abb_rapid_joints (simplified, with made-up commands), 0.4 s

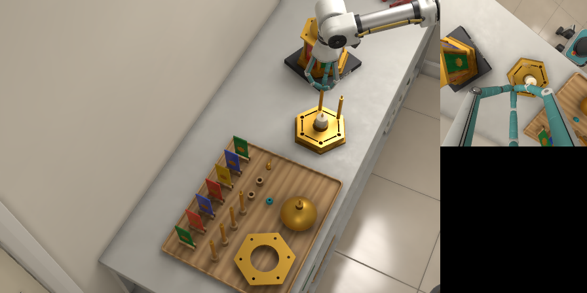R joints 85 76 -98 101 85 -77 -64, 499 -511 1004, 0 0 -100, 0 100 0, 1, tips 0 -9 199, 5 3 199, -5 3 199. Torso joints 508. Base. Camera 268 535 2274, 28 -48 -83, -91 -40 -8
MoveAbsJ [84.7,75.9,-98.4,101.5,85.4,-77.3,-63.5], v10, fine, tool0;
g_MoveTo 0.8;
Set_thumb [0.0,-8.5,198.8];
Set_index [5.1,3.1,199.2];
Set_middle [-5.2,2.8,199.0];
Set_torso [508.4];
Set_base [0.0,0.0,0.0];

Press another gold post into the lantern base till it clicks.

MoveAbsJ [84.2,76.1,-98.5,101.2,85.6,-76.4,-64.1], v10, fine, tool0;
g_MoveTo 0.0;
Set_thumb [0.0,1.2,195.2];
Set_index [-5.9,-6.9,193.2];
Set_middle [5.8,-5.2,194.0];
